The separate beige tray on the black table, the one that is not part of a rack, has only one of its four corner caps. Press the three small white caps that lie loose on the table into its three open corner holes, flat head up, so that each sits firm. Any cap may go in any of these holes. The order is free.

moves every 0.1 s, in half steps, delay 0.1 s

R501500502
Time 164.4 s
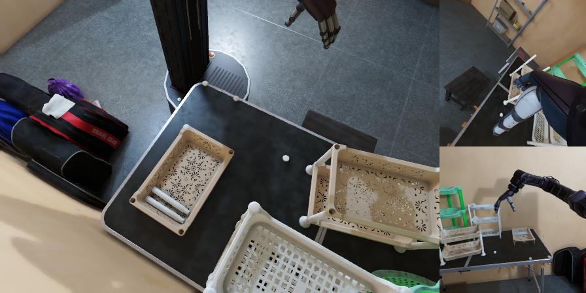C567 R548601365500600500588500452080t513490603i518589604m503590605r489590602l476588586e461571370

hold
Ri501500500r500491501l500498501
R499498502m501500500r500464495l502480506
Ri502500500m502500500r502446473l505455497
Rr502456456l506448473
Rl503467461
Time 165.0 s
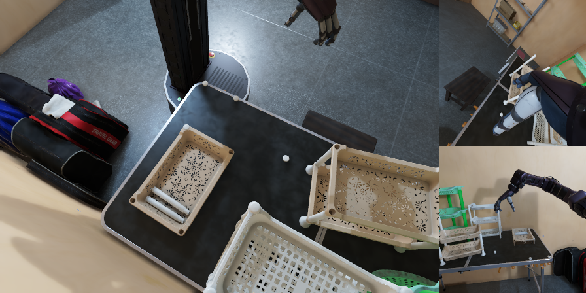C567 R548601365500600500588500452080t513490603i519589604m504590605r489554596l478566591e461571370

Rl502489470
Rl500500486
Rr500501496l501500495
R501504502l500501497
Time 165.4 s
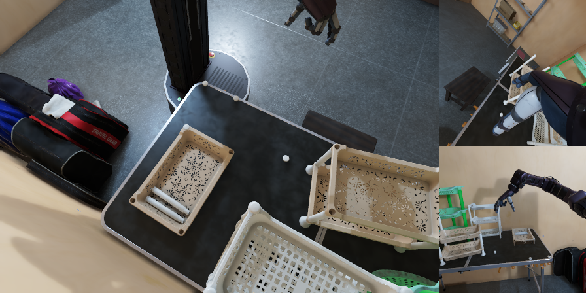C567 R548601365500600500588500452080t513489603i520589604m505590605r491533559l482532553e461571370

R501518502r500501497e498520499
R499534502e498538499
R499546502e498546499
R501550502e498548499
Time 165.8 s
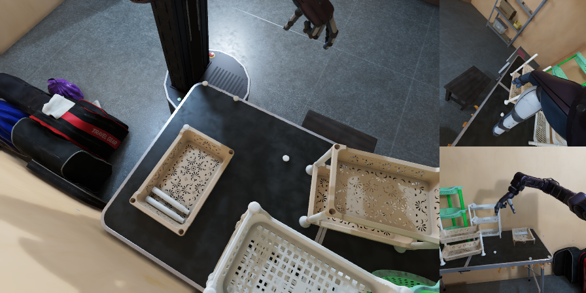C567 R548606365500600500588500452080t513489603i520589604m505590605r491534556l482533550e461575370

R501548502e498548499
R499544502e498546499
R499542502e498544499
R501536502e500540500
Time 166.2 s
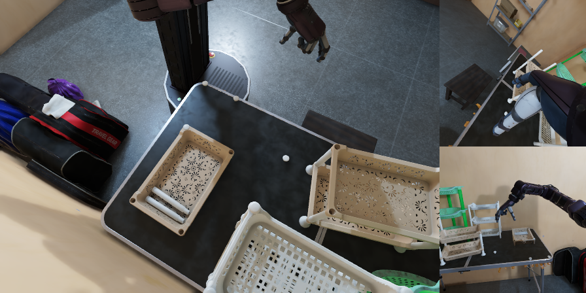C567 R548616365500600500588500452080t513489603i520589604m505590605r491534556l482533550e461585370

R501524502e501532502
hold
hold
hold
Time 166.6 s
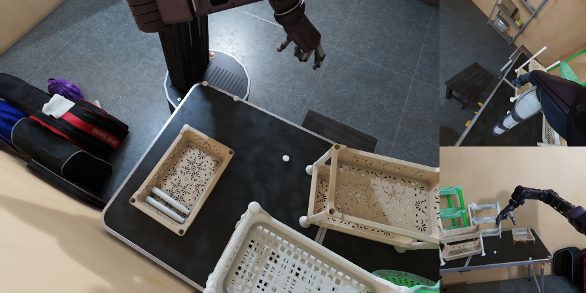C567 R548622365500600500588500452080t513489603i520589604m505590605r491534556l482533550e461591370

hold
hold
R490516505500498500500t500509501i500488501m500491500
R480534511500496500500t500512501i500485501m500488500e478546490
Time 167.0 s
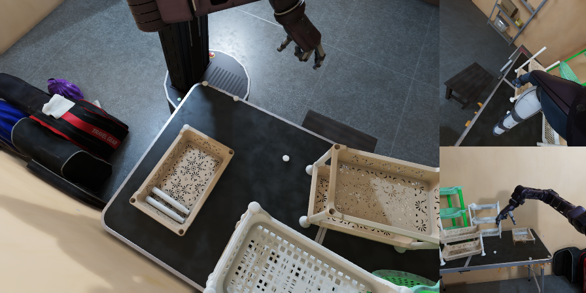C567 R548622365500600500588500452080t513490603i520588604m505589605r491534556l482533550e461591370

R467554513499494498500t500513501i500487500m500488500e467564491
R458570517499490498500t500512500i500489500m500488500e451576496
R452580522499488498500t500512500i500488500m500488500e447584503
R450586521500490500500t500512500i500495500m500488500
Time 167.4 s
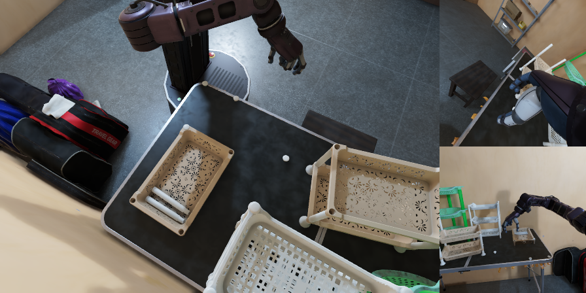C567 R540635368502600500590498457054t513506605i520570605m505573605r491534556l482533550e454603369

R450586521500490500500t500505500i500495500m500495500
R450586523501488498500t500503500i500497500m500495500e435576529
R448584521499488498500t500499500i500499500m500499500e436562540
R448584521498490499500t500509499i500496499m500494499r500500499l501500499e433548545
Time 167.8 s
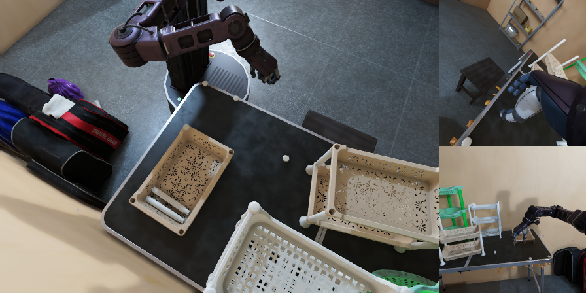C567 R529654372503600499594497465038t513513605i520564605m505564605r491534556l482533550e442621373

R448584521498490499500t500502500i500499500m500499500r501500500l501500500e438542551
R451582519501490498500t500508499i500495500m500496499r500500499l500500499e439522551
R457576519501490498500t500498500i500501500m500501500r500500501l500500501e450502544
R464566517500492500500r499500500e464488531
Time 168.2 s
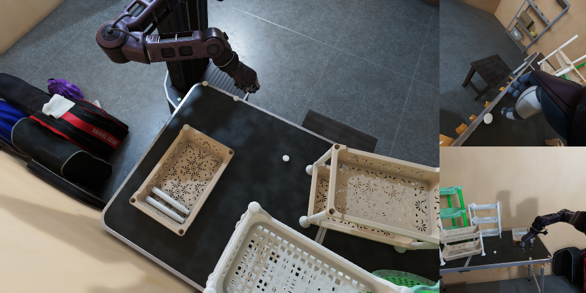C567 R518672376505600499596495472029t513519604i520560605m505561605r492534555l482533549e428629383

R476550512500494500500e479480517
R486536506500496500500e488482507
R493520502e493488502
Rr501500500
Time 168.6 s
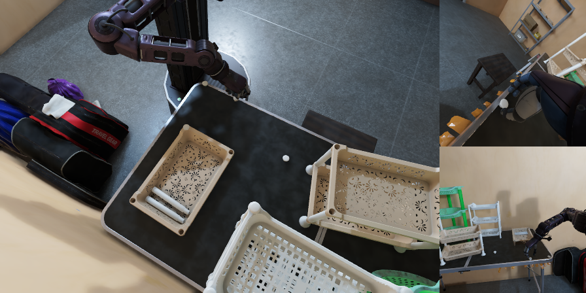C567 R513681378505600499597495476033t513516604i520563605m505562605r491534556l482533550e423626387

hold
hold
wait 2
R503500503
hold
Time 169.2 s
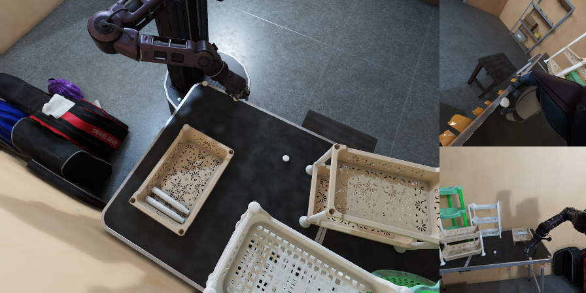C567 R512682378505600499597495476034t513516604i520563605m505562605r492534556l482533550e422625387

R504500501
hold
hold
hold
R502504501
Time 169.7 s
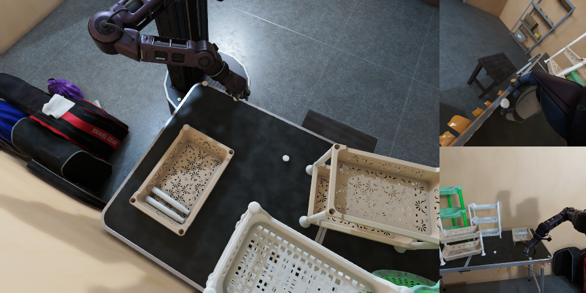C567 R513682378505600499597495476034t513516604i520563605m505562605r492534556l482533550e423625387

R504508499e502492494
R505510497e505486491
R505510497e507490491
R504510499e504492493
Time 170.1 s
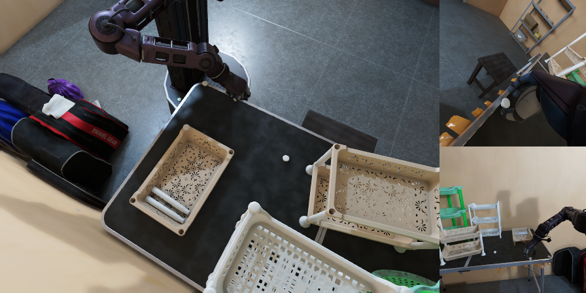C567 R513683378505600499597495476034t513516604i520563605m505562605r492534556l482533550e424624386

R502510501e504492495
R501510502e501494496
R501510502e504492495
R502508501
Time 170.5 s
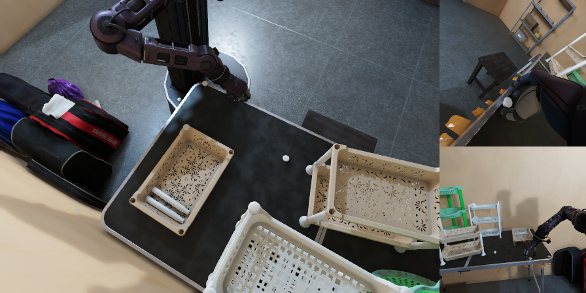C567 R514686378505600499597495476034t513516604i520563605m505562605r492534556l482533550e425622384

R502506501
R501508502
R501508502
R502506501e504492495
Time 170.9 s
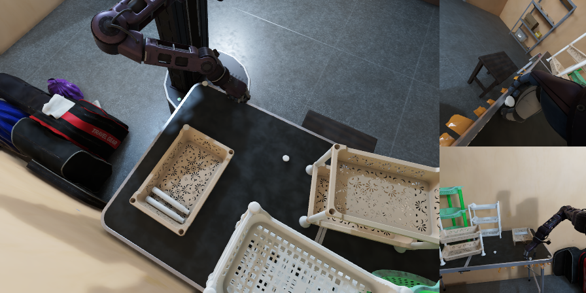C567 R514687378505600499597495476034t512516604i520563605m505562605r492534556l482533550e426622383

R500500500e498498501
hold
hold
hold
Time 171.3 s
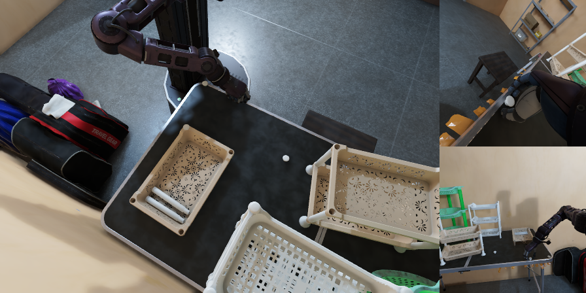C567 R514687378505600499597495476034t513516604i520563605m505562605r492534556l482533550e426622383

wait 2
R502496501
R501494502
R499496502
hold
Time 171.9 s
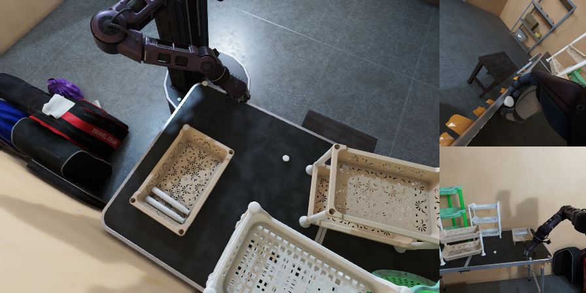C567 R513687378505600499597495476034t513516604i520563605m505562605r492534556l482533550e426622384

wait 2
Rt500510500i500490500m500490500
Rt500504500i500499500m500499500r500500499l500500499
Rt500503500i500497500m500497500r499500500
Rt500504500i500496500m500496500
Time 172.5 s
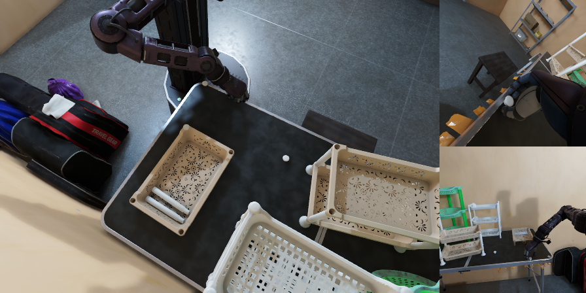C567 R513687378505600499597495476023t513521604i520557605m505557605r492534556l482533550e425622384

Rt500504500i500496500m500496500
Rt500504500i500496500m500495500
Ri500499500m500499500
Rt500505499i500498500m500497499r500500498l500500499
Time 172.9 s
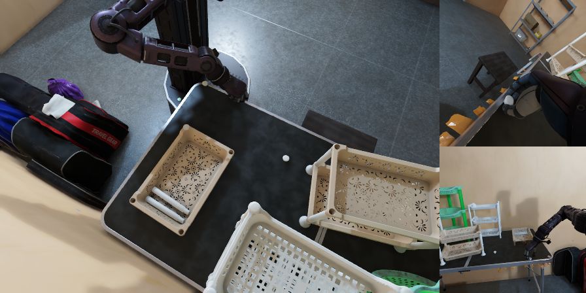C567 R513686378505600499597495476018t513524604i520555605m505555605r491534556l482533550e425622384

Rm500498499l500500498
Rt500506498i500497499m500497499r500500497
Rl501500498
Rt500505499i499497499m500496499r500500498l501501498
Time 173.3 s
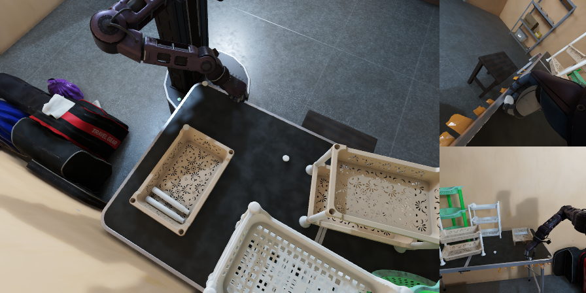C567 R513686378505600499597495476016t513526604i520554605m505554605r491534553l482533548e426622384

Rr500500498
Rl500500498
hold
Ri500498500m500497499r500501499l500500499
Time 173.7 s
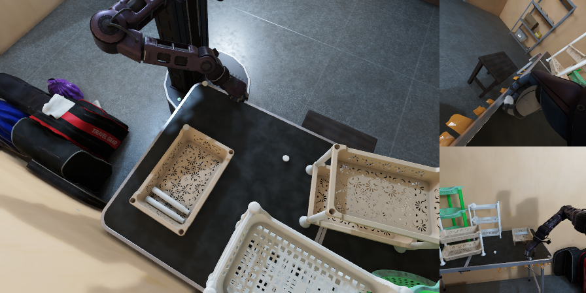C567 R513686378505600499597495476015t513525604i520553605m505553605r491534551l482534546e426622384

hold
hold
R500484492501506498500
R498468479503516497500
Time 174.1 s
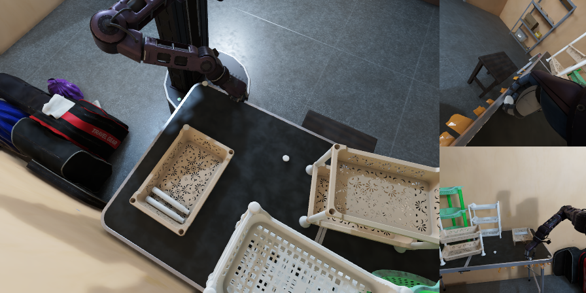C567 R513686378505600499597495476015t513525604i520553605m505553605r491534550l482534545e426622384

R492464450506524495500
R487466421507532496500
R484470404507536496500e492500506
R482472397508536494500e499508502
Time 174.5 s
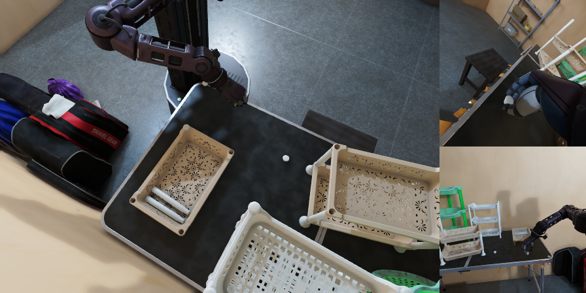C567 R512679367508600502591493460015t513525604i520553605m505553605r491534550l482534545e423620386

R482472395506536493500
R482472397506538493500
R482472397508538494500
R484474398507538496500
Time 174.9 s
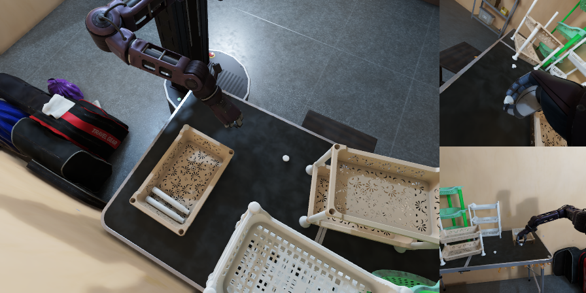C567 R508673345514599505577493436015t513525604i520553605m505553605r491534550l482534545e424621385

R486480404506534495500e525502478
R488488419504528495500
R490500447503522497500
R495510474502516501500
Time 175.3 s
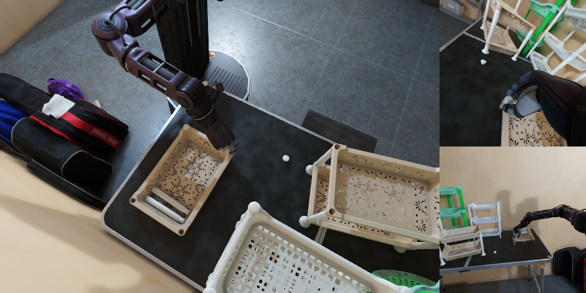C567 R505669324519598507558494419015t513525604i520553605m505553605r491534550l482534545e429621380

R499508489500510500500
hold
hold
hold
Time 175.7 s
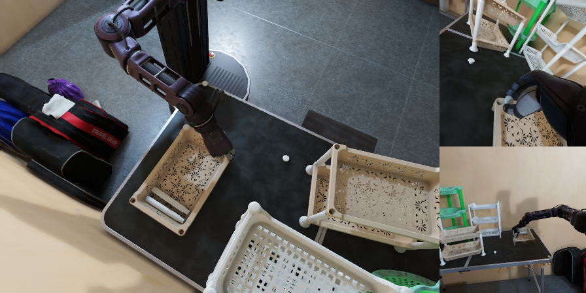C567 R504670320521598507552495414015t513525604i520553605m505553605r491534550l482534545e431620379

R503502503
R507504504
R509506505
R509506505
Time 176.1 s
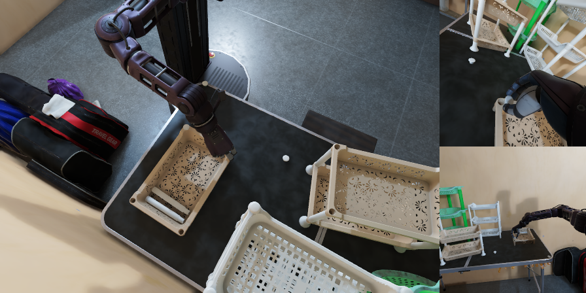C567 R505671321521598507552495414015t513525604i520553605m505553605r491534550l482534545e431620379

R511504505
R512504503
R508506502
R503508503
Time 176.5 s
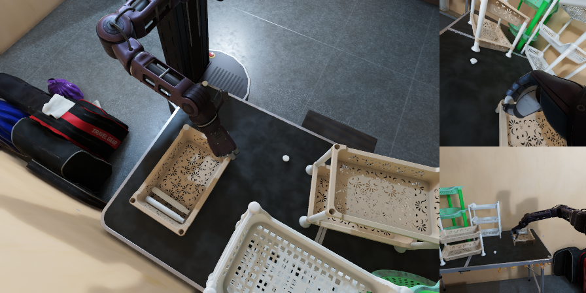C567 R507672321521598507552495415015t513525604i520553605m505553605r491534550l482534545e432620378

R501506502
R501506502
R501504502496500505500
R503502503492500514500
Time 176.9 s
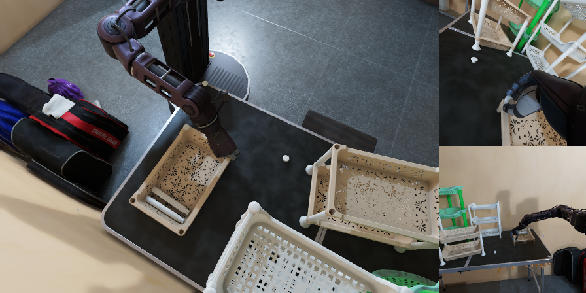C567 R507674321520598506552495415015t513525604i520553605m505553605r491534550l482534545e432620378

R504500501491500516500
R504502501
hold
R499502502
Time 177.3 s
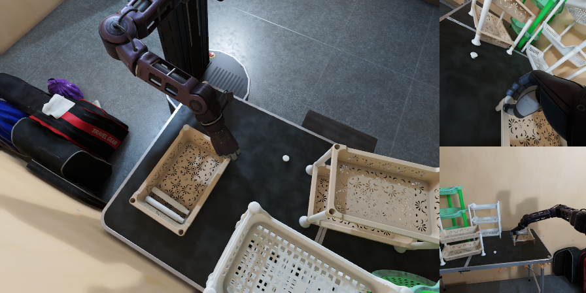C567 R507675321512599502552495415015t513525604i520553605m505553605r491534550l482534545e434620377

hold
hold
hold
hold
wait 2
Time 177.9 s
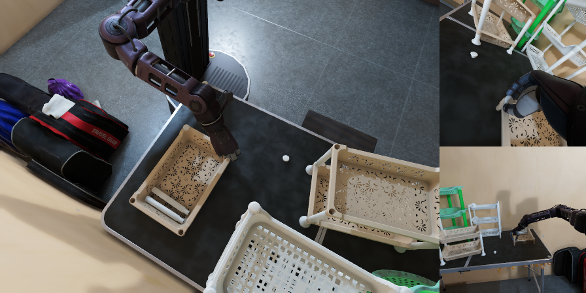C567 R507675321512599502552495415015t513525604i520553605m505553605r491534550l482534545e434620377

hold
Rt501503499i500499499m500499499
Rt500501500i500499500m500499500
Rt500498500i500502500m500502500
Rt500496500i500504500m500504500
Rt500496500i500504500
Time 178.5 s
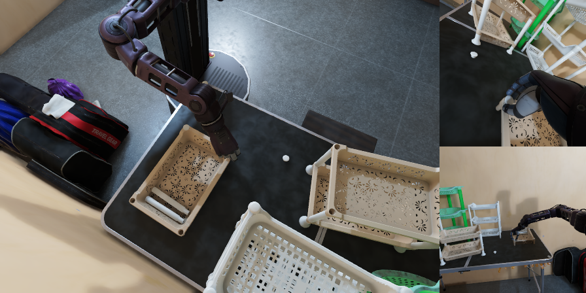C567 R507675321512599502552495415018t513524604i520555605m505555605r491534550l482534545e434620377

hold
Rt500497500
hold
R499498502
R499494502
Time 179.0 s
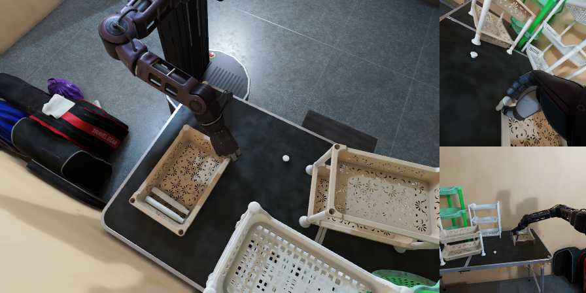C567 R507675321512599502552495415025t513520604i520558605m505558605r491534550l482534545e434620377

R501490502m500501500r500500501l500500501
R501488502t500501500r500499502l500499502
R502488501r500499504l501499503
Rr500500504
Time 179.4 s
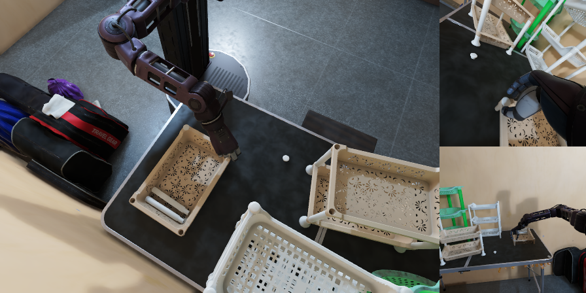C567 R507673321512599502552495415025t513520604i520558605m505558605r492534552l482533546e433620377

Rl501499502
Rl500500501
Rr500500501l500500501
Rt500504500i500495500m500495500l500500501
R501500502497500503500
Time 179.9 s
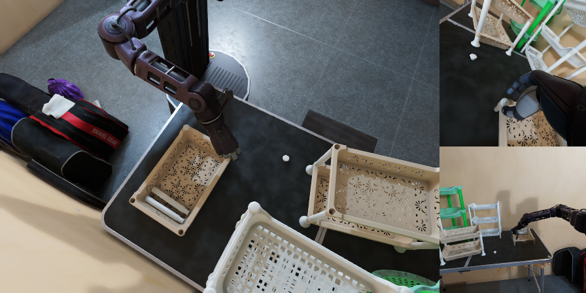C567 R507672321512599502552495415025t513521604i520558605m505558605r492534555l482533549e433619377

R502500501494500505500t500504500i500495500m500495500
R504500501494500505500t500504500i500494500m500495500
R504500501496500505500i500495500m500495500
R504500501496502507500t500504500i500494500m500495500
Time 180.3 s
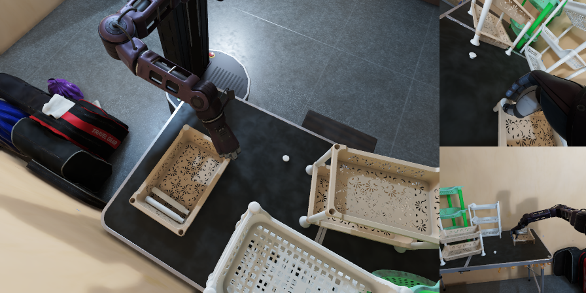C567 R507673321509600499552494415013t513526604i520551606m505552605r492534555l482532550e434619377

R504498499494502507500t500504500i500494500m500495500
R504498499494500505500t499504500i500494500m500495500
R502500501497500503500t499504500i500495500m500495500
R501500502497500503500t500504500m500495500
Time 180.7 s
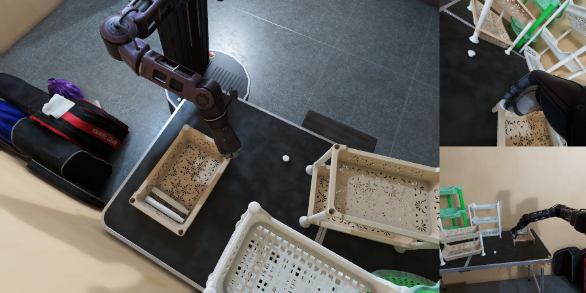C567 R507673321505600495552493415002t513530604i521544606m505546605r492534555l482532550e435619376

R502502501497500503500t500504500
R502506501t500504500
R501508502t500502499i499499499m500498499
R504506501t501507498i499497499m499496498r500500499l500500499
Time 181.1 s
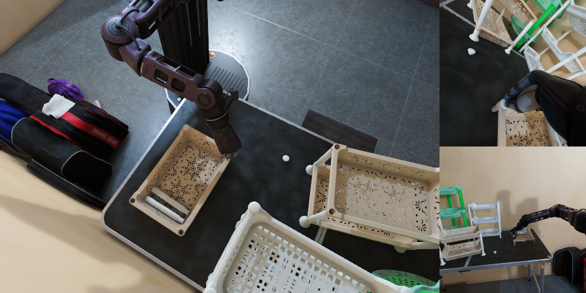C567 R507674320504600494552493415000t512534605i520542605m505542606r492534555l482532550e436619376

R504506499t501511496i498495498m499494497r500500497l500500498
R504506499t502515494i498494497m499493496l501500498
R505508497l501501498
R505508497r500500498l501501498
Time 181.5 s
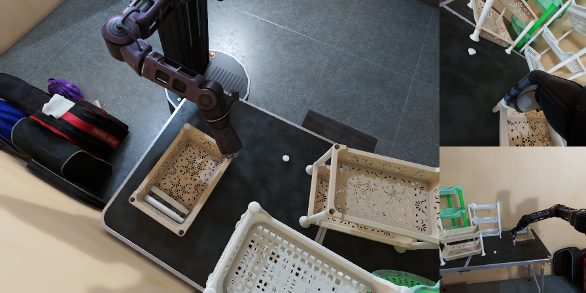C567 R508674320504600494552493415000t512536604i519541605m505541605r492534553l482533548e436619376

R505506497t501504499i499497499m500498499r500500498
R505506497t501507497i499495498m500496498r500500498l500500498
R502510499t502512495i498493497m500494496r500500498l500500498
R502514501r500500498
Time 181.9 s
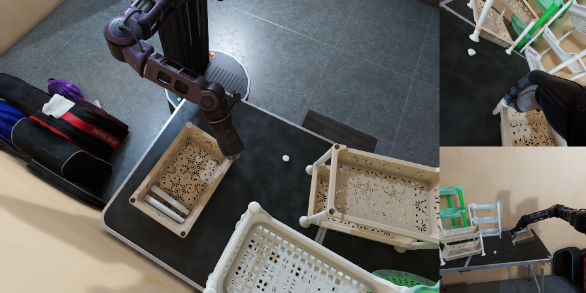C567 R509675320504600494552492415000t513537603i520542605m505541605r492534551l482533545e438619375

R500516500r500500498l500501498
R499520502m499494497r500501498
R499522502t501510496
Rl500501499
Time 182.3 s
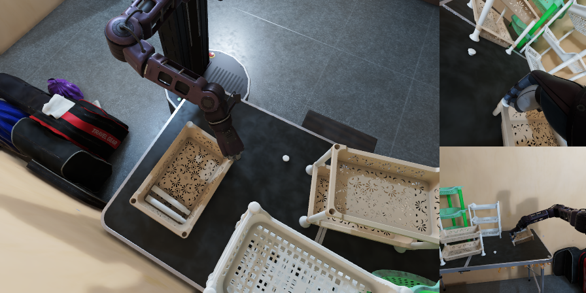C567 R510676319504600493552492415000t513539603i520542605m505541604r492534548l482534543e438619374

Rr500501499
hold
hold
R498512501
R498504501
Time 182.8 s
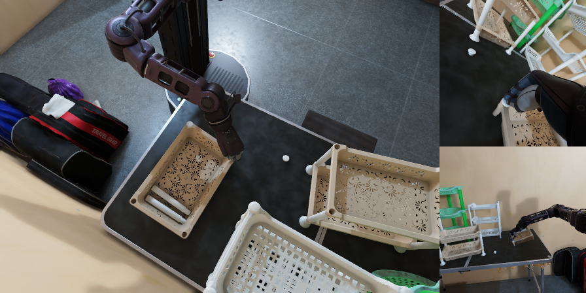C567 R510676319504600493552492415000t513539603i520542605m505541604r492535547l482535543e438619374

R495498503
R492494506r499501499
R491490508
R492488506
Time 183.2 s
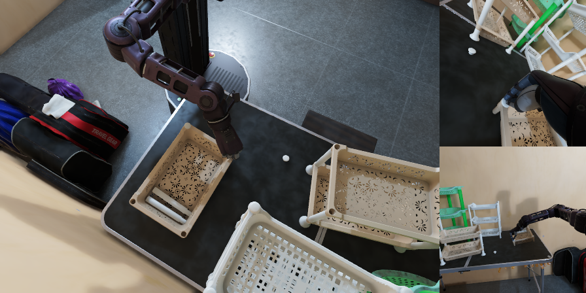C567 R508675320504600494552493415000t513538603i520542605m505540604r491536547l482535543e437619375

R495492503
hold
R501498502
hold
R504496501m499495497
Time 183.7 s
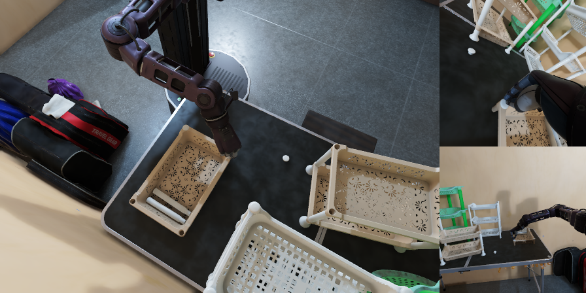C567 R507673321504600494552493415000t513538603i520542605m505540604r491536547l482535542e435619376

R514484502500502500500t500503498i499499499m500501499r500500501l500500501
R529476502502504501500t500489501i501511501m500513501r500498505l501498505
R556488501502506501500t500479501i500518500m501520501r500499505l500499505
R581506500500508500500t500479502i501516501m500516501r500498507l501498506
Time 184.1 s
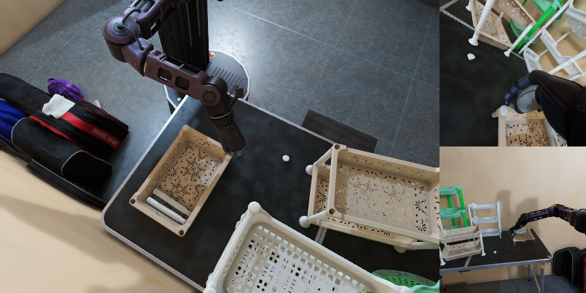C567 R512670321504600494550493414001t513534603i520547606m505547605r491535550l482534545e437619375

R596518500499508502500i500512500m500512501
R601522502499506502500m500505500
R601524504500506500500i499503499m500503500l500500501
R599524503500508500500
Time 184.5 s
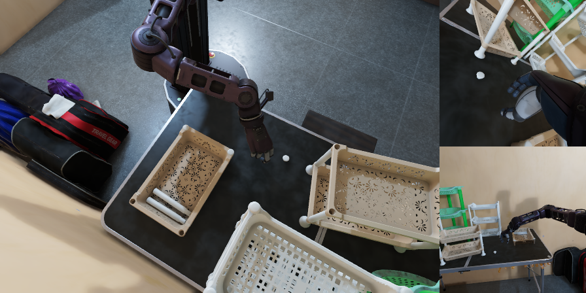C567 R532674321502600495546494411033t513516605i520562606m505562605r491533555l482533550e455618367

R587524502500508500500e592494485
R572522502
R549520502500504500500
R530524503500504500500
